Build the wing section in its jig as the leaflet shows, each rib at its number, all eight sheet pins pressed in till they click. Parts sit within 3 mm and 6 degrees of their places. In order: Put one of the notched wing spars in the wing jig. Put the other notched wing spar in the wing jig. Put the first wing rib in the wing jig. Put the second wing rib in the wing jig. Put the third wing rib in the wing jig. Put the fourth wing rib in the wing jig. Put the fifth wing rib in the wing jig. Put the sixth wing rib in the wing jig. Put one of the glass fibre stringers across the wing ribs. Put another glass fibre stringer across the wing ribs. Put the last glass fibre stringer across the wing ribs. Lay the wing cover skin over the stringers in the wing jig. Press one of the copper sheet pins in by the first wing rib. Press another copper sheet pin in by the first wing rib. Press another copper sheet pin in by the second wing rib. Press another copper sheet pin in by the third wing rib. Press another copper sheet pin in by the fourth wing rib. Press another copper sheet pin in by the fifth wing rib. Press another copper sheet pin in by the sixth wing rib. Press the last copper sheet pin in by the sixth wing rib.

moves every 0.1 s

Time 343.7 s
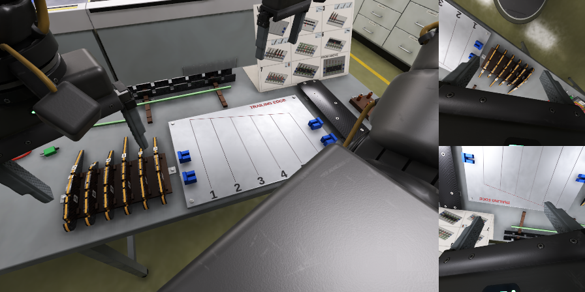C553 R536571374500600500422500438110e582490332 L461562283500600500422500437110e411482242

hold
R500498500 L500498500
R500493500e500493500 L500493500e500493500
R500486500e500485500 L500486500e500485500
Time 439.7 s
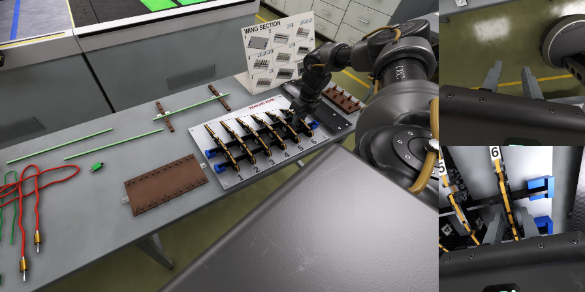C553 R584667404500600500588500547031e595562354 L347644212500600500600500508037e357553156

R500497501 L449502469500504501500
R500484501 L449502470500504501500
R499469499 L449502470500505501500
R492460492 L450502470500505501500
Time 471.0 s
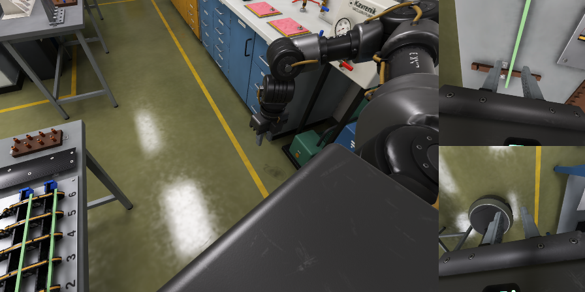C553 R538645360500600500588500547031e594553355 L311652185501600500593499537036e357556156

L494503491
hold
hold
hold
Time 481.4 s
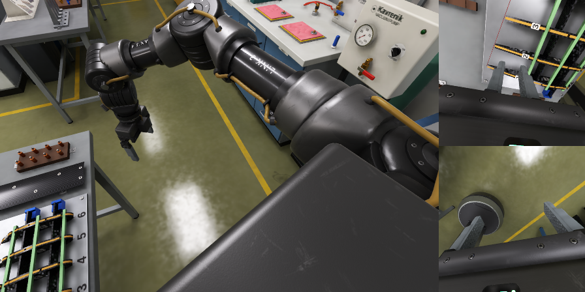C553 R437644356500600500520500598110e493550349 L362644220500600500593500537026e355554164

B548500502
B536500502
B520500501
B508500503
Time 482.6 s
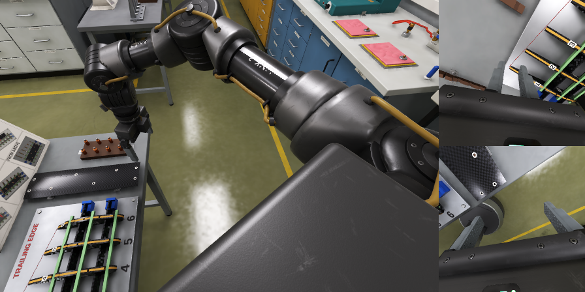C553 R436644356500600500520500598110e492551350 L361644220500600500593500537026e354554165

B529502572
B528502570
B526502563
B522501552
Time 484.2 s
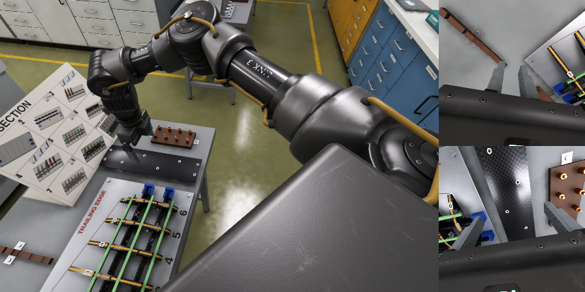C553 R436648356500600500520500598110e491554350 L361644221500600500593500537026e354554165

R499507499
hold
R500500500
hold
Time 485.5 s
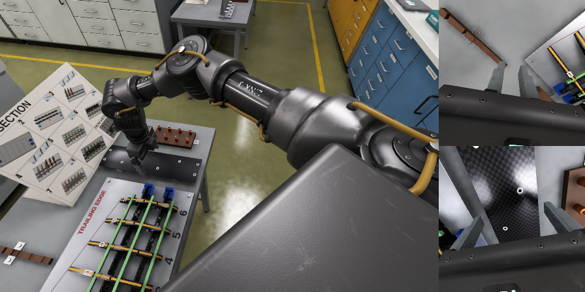C553 R436667356500600500520500598110e488567346 L361644221500600500593500537026e354554165

R500515500
R500509500
hold
hold
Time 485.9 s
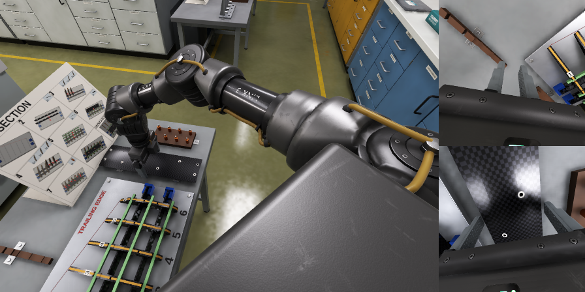C553 R436671356500600500520500598110e488570345 L361644221500600500593500537026e354554165

R500500500501500500475
R500500500
R500500499500500500500
hold
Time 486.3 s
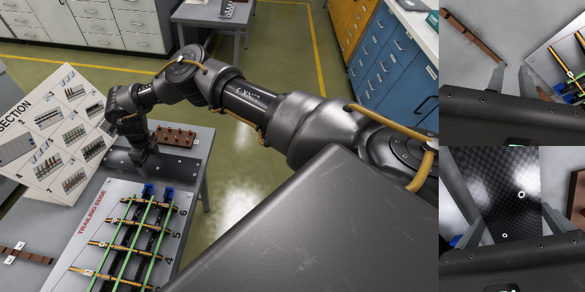C553 R436671356500600500520500598099e488570345 L361644221500600500593500537026e354554165

hold
hold
R501482500
R501464500500501500500
R505453498500504501500
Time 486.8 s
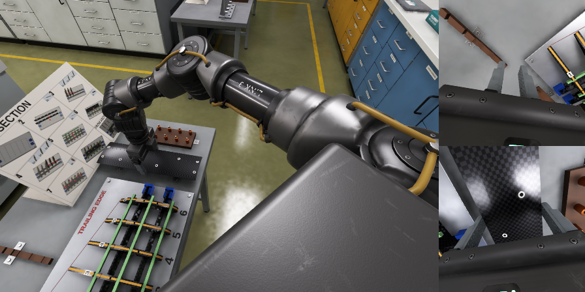C553 R436664356500600501520499598099e490565347 L361644221500600500593500537026e354554165

R513455494500509500500
R520469490500514500500
R524485488499518499500
R527495487499520499500
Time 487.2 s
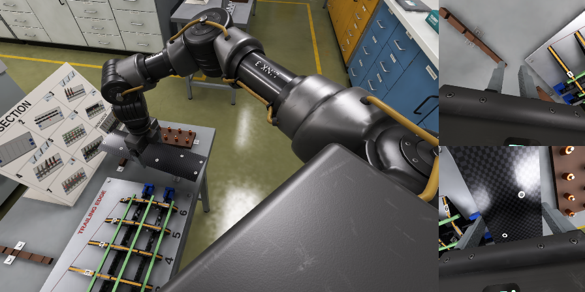C553 R443651352500600501538499592099e499557354 L361644221500600500593500537026e354554165

R527497486499520500500
R527498485500520500500e522496511
R527497486500519500500
R526496486500519499500e517492507
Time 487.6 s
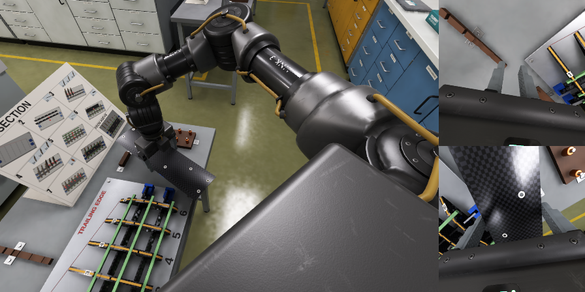C553 R454650346499600501563500578099e508557359 L361644221500600500593500537026e354554165

R527497485499520499500e517496508
R526497486499520500500
R525498487499520500500
R522497487500520500500e512492504
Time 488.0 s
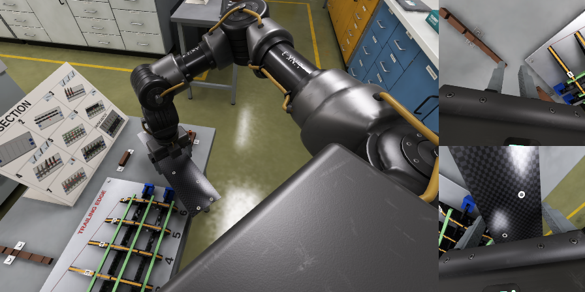C553 R465649340500600500583500556099e516556362 L361644221500600500593500537026e354554165

R519497487500520499500e506488503
R515497488500519499500
R512498488500519499500
R509497489500520500500
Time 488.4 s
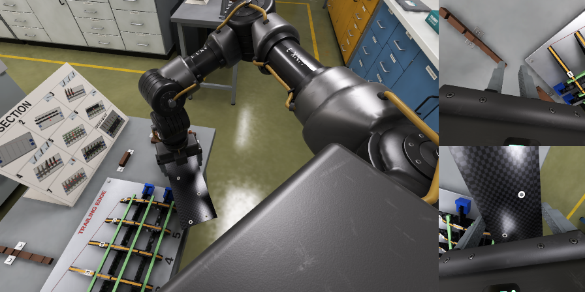C553 R472648335500600501595500530099e518554363 L361644221500600500593500537026e354554166

R508497490499520500500
R506497490499519500500e500495500
R505497490500519500500e495488498
R504497490500520500500e494490497
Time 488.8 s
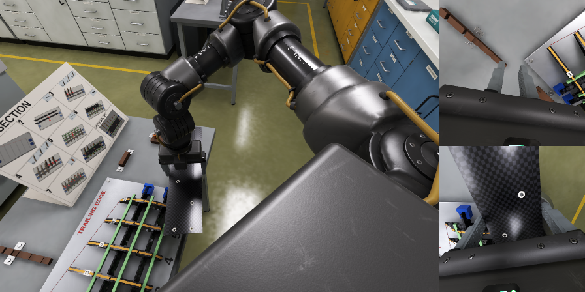C553 R474647331500600500600500502099e518552363 L361644221500600500593500537026e354554165

R503497490500520500500
R502497490500519500500
R502497491500519500500
R502497491500519499500
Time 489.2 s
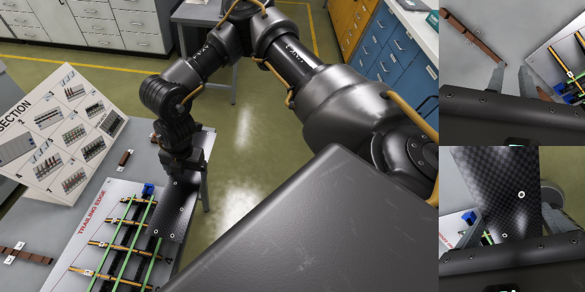C553 R475646327500600500596500473099e517551362 L361644221500600500593500537026e354554165

R500497491500520499500
R499497491500520500500
R500497491500519500500
R500497491500519500500
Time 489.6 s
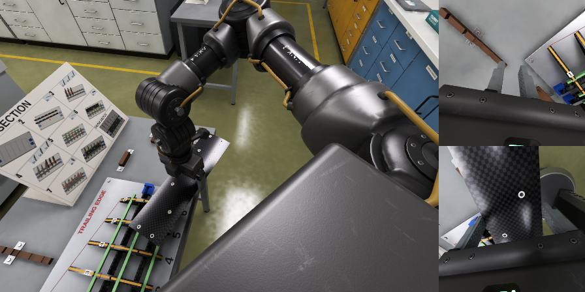C553 R475645323500600500585500447099e514551362 L361644221500600500593500537026e354554165

R499497491499519500500e492493496
R499498492499516500500e490485495
R499498495500512500500e491488495
R499499497500507500500
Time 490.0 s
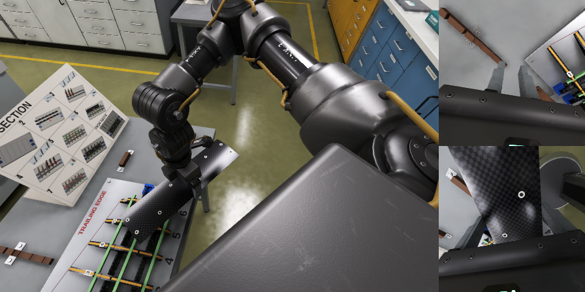C553 R475645320500600500570500428099e511548360 L361645221500600500593500537026e354554166

R500499499500503500500
hold
hold
hold
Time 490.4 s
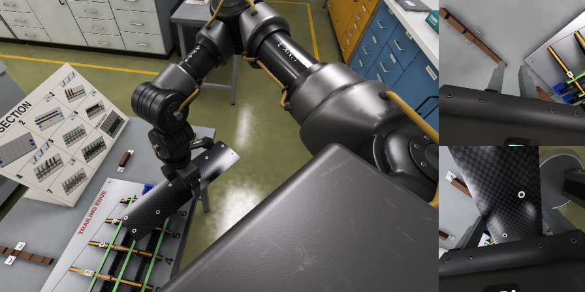C553 R474645320500600500568500426099e510548360 L361645221500600500593500537026e354554165

B499500507
B496500519
B493500533
L500500497 B490500544
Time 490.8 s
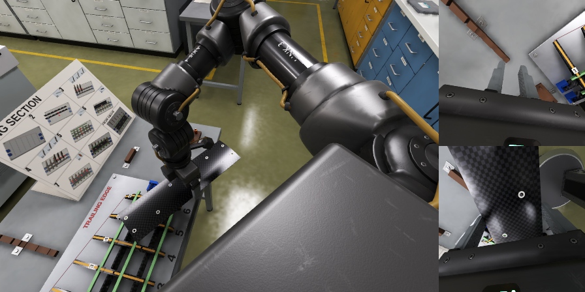C553 R474645320500600500568499426099e511548359 L361645220500600499593500537026e354554165

R500499497 B488499555
R499499498 B486499565
L501499498 B484499571
B483499573
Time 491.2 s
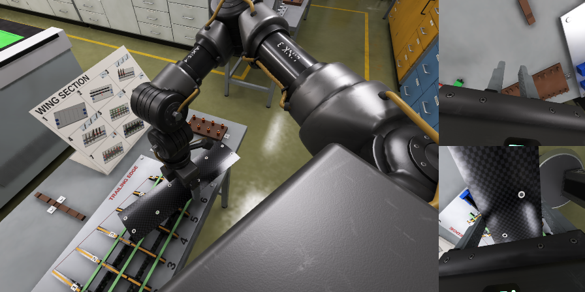C553 R474645320500600500568500426099e511548360 L362645220500600500593500537026e354554165

L501499499 B483499575
B484499575
B485499572
B485499567
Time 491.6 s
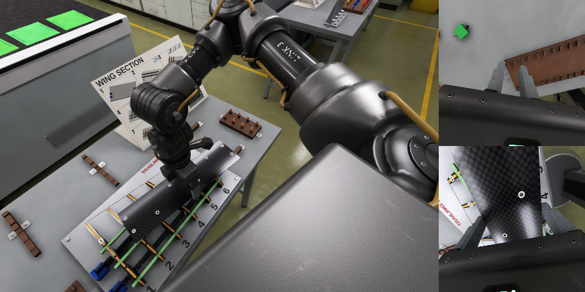C553 R474645320500600500568500427099e510548360 L361645220500600500593500537026e354554165

B487499559
L501500501 B489499549
B492499538
B494500525
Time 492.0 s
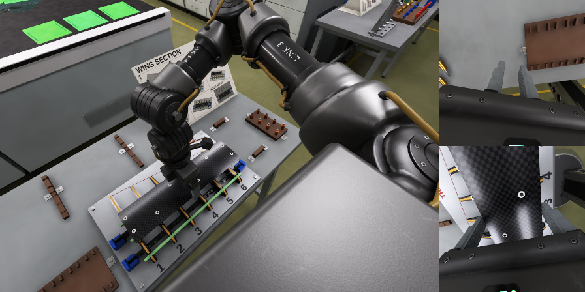C553 R474644320500600500568500427099e510548360 L361645221500600500593500537026e354554166

R501501502 L500499503 B497500512
R502500502
hold
hold
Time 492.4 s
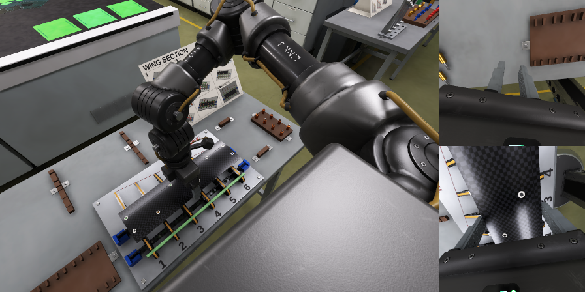C553 R475645320500600500568500427099e511548360 L361645221500600500593500537026e354554165

hold
hold
R500512500501500501500
R500524501502501502500
